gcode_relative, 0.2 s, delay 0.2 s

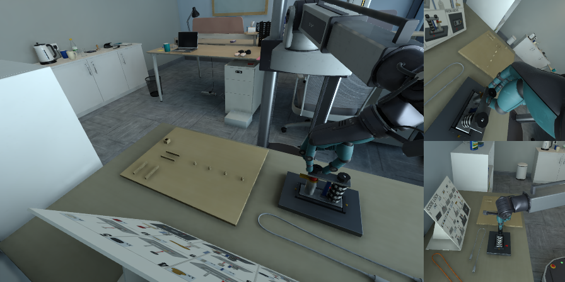R 722 140 114, -2 -4 -100, -3 -100 4, 17, tips 14 30 122, 24 62 122, 6 62 122, -8 28 65, -17 31 57. Base. Camera 1119 88 443, -70 -40 -59, -46 89 -6

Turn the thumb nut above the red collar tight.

G91 G1 X0.3 Y-0.7 Z-0.4 A0.0 B-0.1 C-4.4 S18.5
M100 (middle) 0.0 1.3 -0.9
